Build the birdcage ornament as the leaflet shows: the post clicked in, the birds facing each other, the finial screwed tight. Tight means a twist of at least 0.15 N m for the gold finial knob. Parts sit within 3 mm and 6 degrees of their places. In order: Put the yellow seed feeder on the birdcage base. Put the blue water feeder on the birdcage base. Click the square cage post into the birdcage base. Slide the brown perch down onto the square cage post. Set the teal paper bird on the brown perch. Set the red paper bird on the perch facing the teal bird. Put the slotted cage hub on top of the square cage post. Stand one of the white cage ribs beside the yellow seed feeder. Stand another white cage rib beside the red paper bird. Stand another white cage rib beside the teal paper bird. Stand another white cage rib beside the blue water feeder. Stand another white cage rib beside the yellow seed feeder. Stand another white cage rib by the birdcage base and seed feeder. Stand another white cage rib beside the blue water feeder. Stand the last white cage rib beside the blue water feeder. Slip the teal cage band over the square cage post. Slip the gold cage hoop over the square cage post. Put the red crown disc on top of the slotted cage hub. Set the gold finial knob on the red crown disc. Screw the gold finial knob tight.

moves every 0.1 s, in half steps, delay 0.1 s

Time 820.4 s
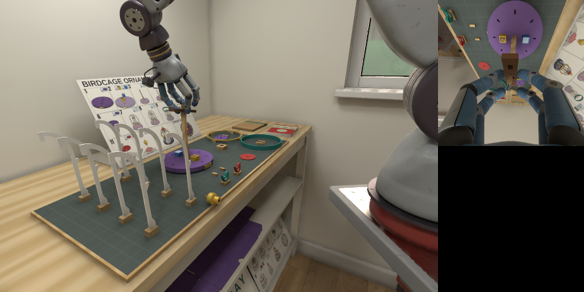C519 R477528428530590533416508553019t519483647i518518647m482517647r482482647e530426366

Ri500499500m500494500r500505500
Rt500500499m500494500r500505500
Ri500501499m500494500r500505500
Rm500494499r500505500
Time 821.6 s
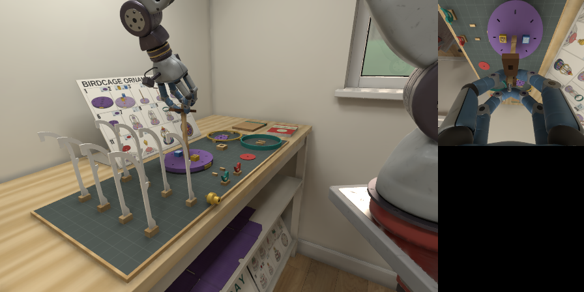C519 R477528428530590533416508553013t519486646i518515645m482504645r482495645e530426366

hold
R498498499504500499500
R499498497509500499500
R499498496514500496500
R499498496516502495500
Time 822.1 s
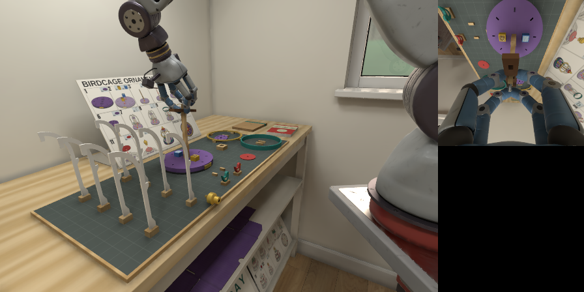C519 R477528428530588537416507554013t519486646i518515645m482504645r482495645e530425365

R499498496517502493500
R499498496517502493500
R499498496516500495500
R499498497511500497500
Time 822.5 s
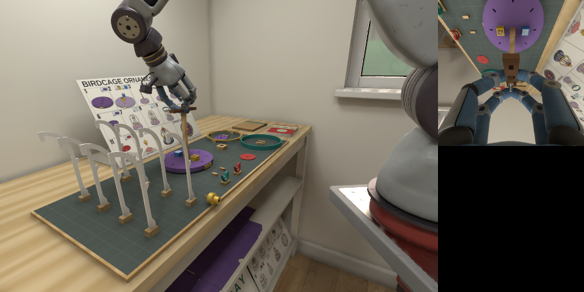C519 R477527427535581546417504555013t519487646i518515645m482504645r482495645e528426363

R500498500507500498500
hold
hold
hold
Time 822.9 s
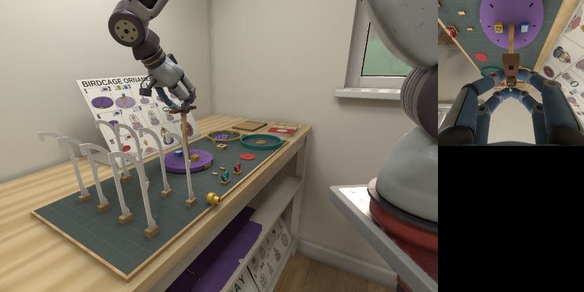C519 R477527427536579550417503555013t519487646i518516645m482504645r482495645e527426362

R501500498
R501502498500498500500
R501506498
R500508500
hold
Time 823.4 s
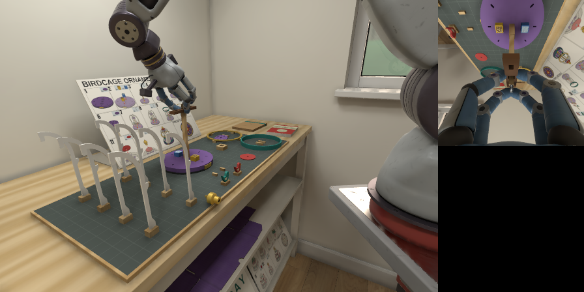C519 R477527427535579550416503555013t519487646i518516645m482504645r482495645e527426361

hold
hold
R500510500
R500522500
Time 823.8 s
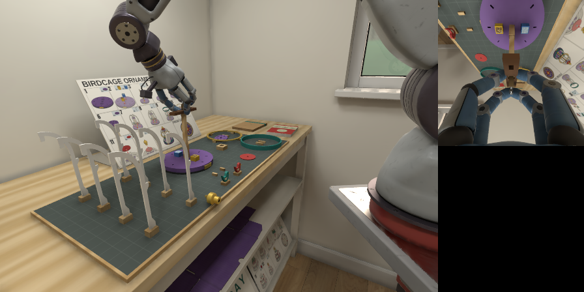C519 R477528427535579550416503555013t519487646i518516645m482504645r482495645e526427362

R500536500
R500542500
R501546498
R501546498
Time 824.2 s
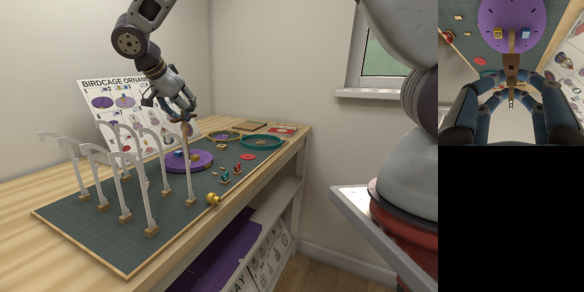C519 R477534427535579550416503555013t519487646i518516645m482504645r482495645e524429363

R500546500
R500546500t500530483
R500546500
R498544499
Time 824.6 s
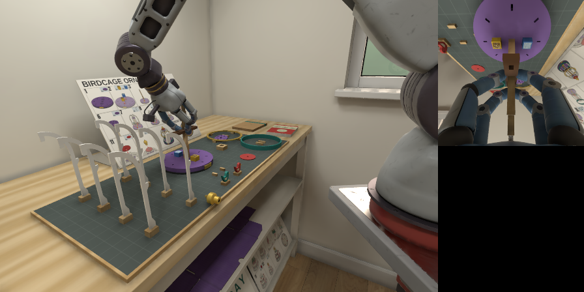C519 R477544427535579551416503555013t519487646i518516645m482504645r482495645e520433365

R501536498
R501526498
R500516500
R500510500
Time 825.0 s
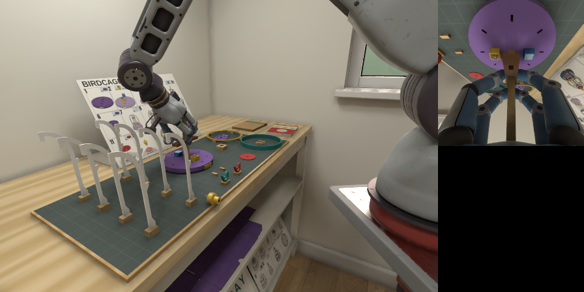C519 R477551427535579551416503555013t519487646i518515645m482504645r482495645e517436366

hold
hold
hold
Rt500516493i500476489m500477487r500523487
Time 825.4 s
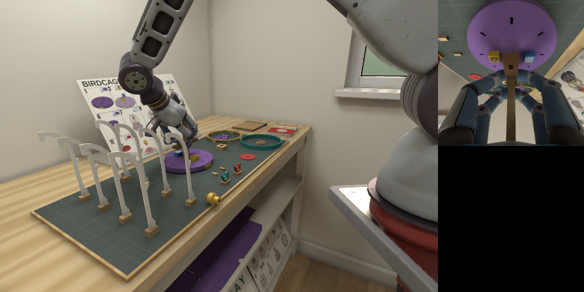C519 R477553427535579551416503554013t519487646i518516645m482504645r482495645e516437366

Rt500499500i500499500m500499500r500501500
Ri500500501m500501500r500499500
Ri500500499
Rt500500499i500500499m500500499r500500499
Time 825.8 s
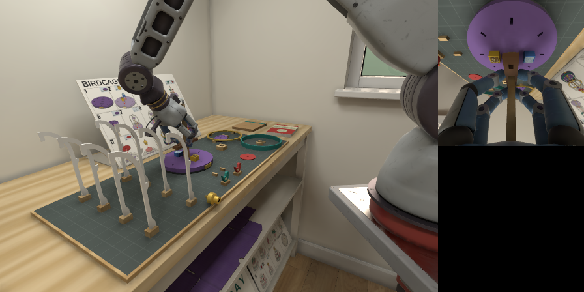C519 R477553427535579550416503554017t519485646i518517646m482506646r482493646e516437366

Ri500500499m500500499
Rt500495500i500504500m500504500r500496500
Rt500490500i500509500m500512500r500488500
Rt500491501m500515501r500486501
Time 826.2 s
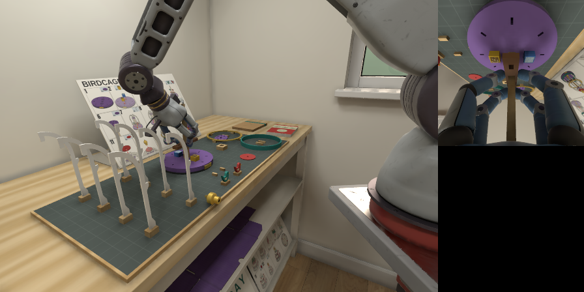C519 R477553427535579550416503555020t519483646i518519646m482507645r482492646e516437366

Rt500496501i500505501
Rt500501501i500500501m500507501
hold
Ri500497500m500502500
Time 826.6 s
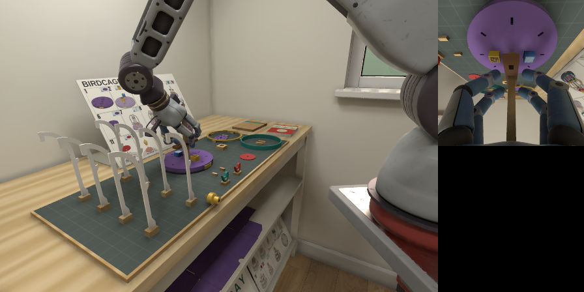C519 R477553427535579550416503555035t519475647i518527647m482521646r482479646e516437366

Ri500497500r500499500
hold
hold
R494494492
R489488482t500501500m500499500
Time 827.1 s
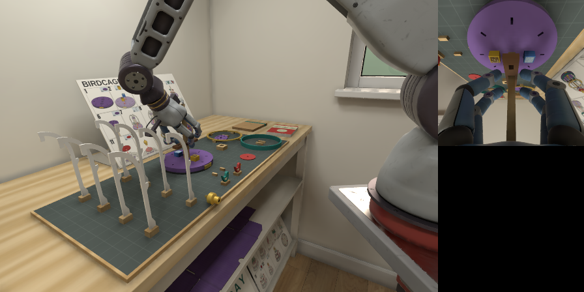C519 R477553427535579550416503555030t519477647i518523647m482523646r482477646e516437366

R482480465497500501500
R481478448495500503500t500502500i500498500r500501500
R494478431489502509500
R518484422479502514500t500507498i500490497m500491498r500510498
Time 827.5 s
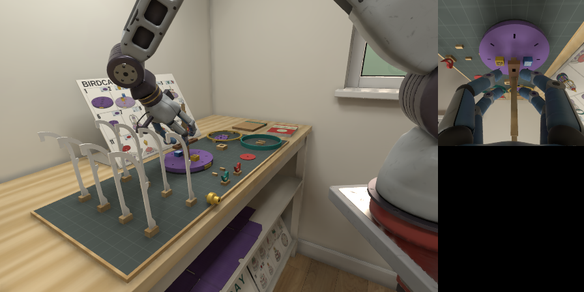C519 R473549418534580549416503554028t519478647i518522647m482522646r482478646e517435362

R549490419470502522500t500502500i500498500m500499500r500501500
R574496418462502528500t500504500i500497500m500497500r500503500
R588504421457502531500t500502500i500498500m500497500r500503500
R587514423457502531500t500511495i500484494m500484494r500516494
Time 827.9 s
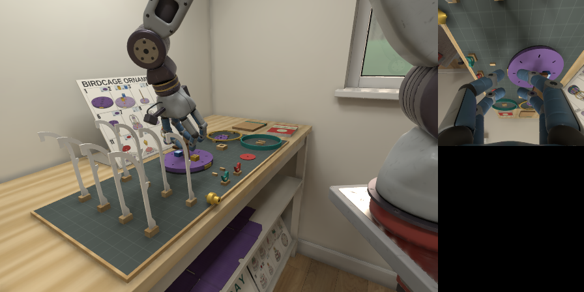C519 R486548399518595526417501555018t519483646i518517646m482518646r482482646e535419356

R581522429459504529500t500501500i500500501m500501500r500500501
R572526439463504526500t500499501i500501501m500501501r500499501
R552524455473502519500t500495503i500507503m500506504r500493503
R532516472484500512500m500502502
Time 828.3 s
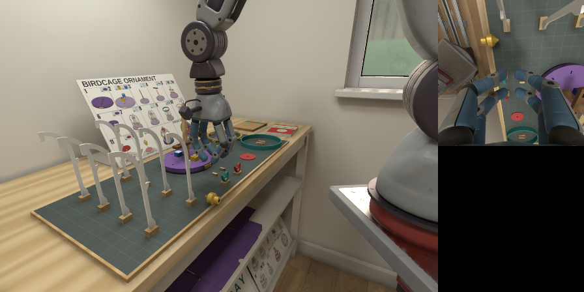C519 R499552387502600503417500556012t519486646i518514646m482515645r482486646e546414356

R517508486490500505500
hold
hold
R500500500500500500500
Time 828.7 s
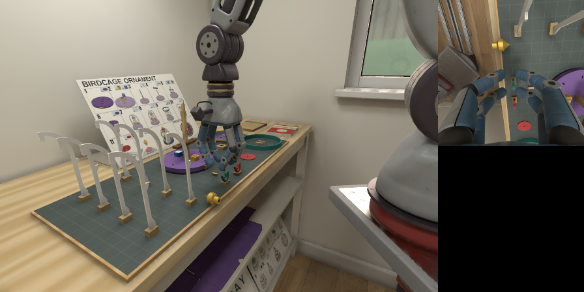C519 R502553384498600497417500557016t519484647i518516646m482516647r482484646e549413356

R499502502
R499508504500498500500
R498518506
R500534508501496498500
R500546508503496499500
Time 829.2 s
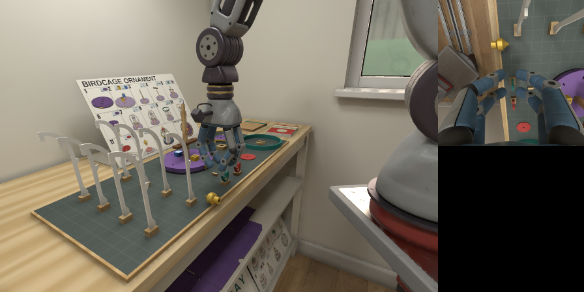C519 R502555385498600497417500556016t519484647i518516646m482516647r482484646e548414358

R500548506
R501540504500498500500
R499528502
R500516500
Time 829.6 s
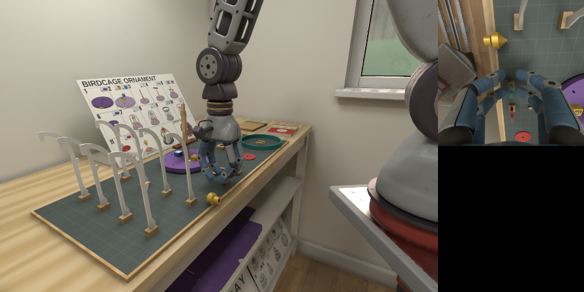C519 R502564386499600498416500554016t519484647i518516646m482516647r482484646e541418362

R500506500
R500502500
hold
Rt500504500i500497500m500496500r500503500
Rt500505500i500496500m500495500r500504500
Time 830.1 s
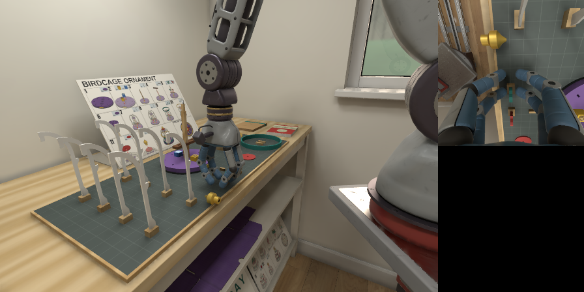C519 R502567386499600498416500554016t519484647i518516646m482516647r482484646e539419364

Rt500505500i500495500m500495500r500504500
Rt500505500i500495500m500494500r500504500
Rt500505500i500495500m500494500r500504500
Rt500505500i500495500m500494500r500504500
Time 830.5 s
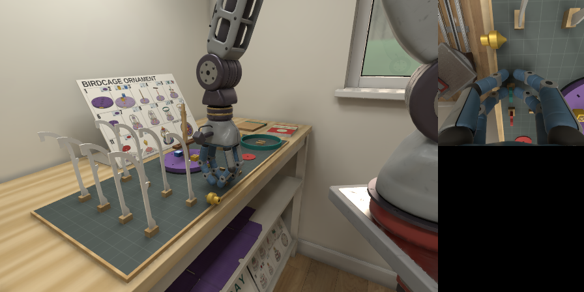C519 R502566386499600498416500554004t519491647i518511647m482510647r482488646e539419364

Rt500504500i500495500m500499500r500500501
Rt500501499i500499499m500497498r500502499
Rt500508496i500488494m500485493r500514494
Rt500512494i500483491m500480490r500519491
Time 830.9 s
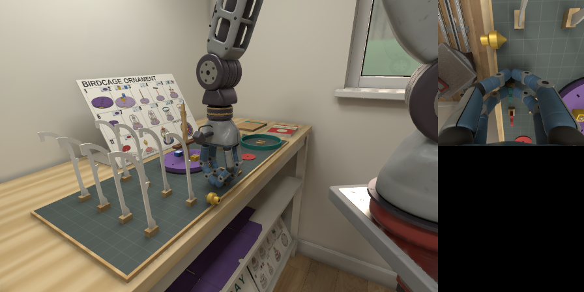C519 R502566386499600498416500554000t519494647i518508647m482509647r482489647e539419364

Rt500514492i500481489m500478488r500522489
Rt500506497i500491496m500488495r500511495
Rt500500499i500498499m500495498r500505498
Ri500499499
R500494500r500505498
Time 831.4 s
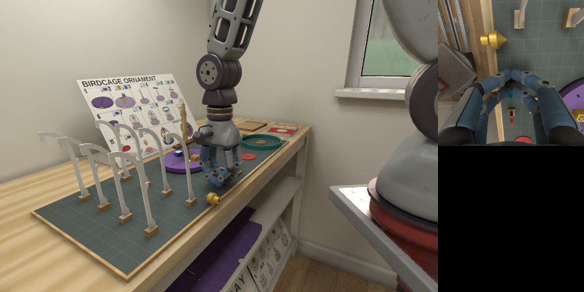C519 R502566386499600498416500554000t519494646i518507646m482507647r482489647e539419364

R497486501
R488468511
R476450522
R460432536502502501500
